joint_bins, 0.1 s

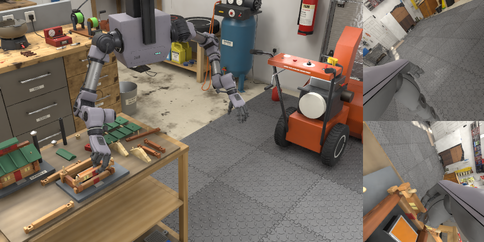R joints 10 29 104 14 -72 -22, 534 -473 831, 11 -47 -88, 95 31 -4, 12, tips 15 34 124, 22 62 125, 5 61 125, -12 43 56, -28 40 51. L joints -48 57 117 8 -30 50, 303 444 709, 0 0 -100, -100 0 0, 96, tips 15 12 123, 26 -105 124, 5 -106 125, -16 -106 122, -40 -102 103. Torso joints 374. Base. Camera 1783 -790 1755, -75 44 -49, 51 86 -1

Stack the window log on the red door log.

127 127 127 127 130 128 0 128 128 128 128 129 129 128 128 128 128 128 128 128 128 128 127 129 128 127 129 129 255 128 128 128 128 128 128 128 128 128 128 128 128 128 128 128 128 128 128 128
